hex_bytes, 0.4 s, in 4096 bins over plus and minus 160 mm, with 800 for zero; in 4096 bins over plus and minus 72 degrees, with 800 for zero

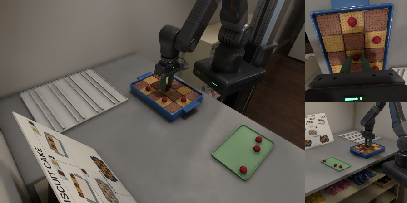R 81 511 718, 0 100 0, -75 0 -67, 30. Base. Camera 1419, 3 64 77, 100 -4 0

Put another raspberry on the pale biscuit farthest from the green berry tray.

A1E7D76C2800800800B07800800800
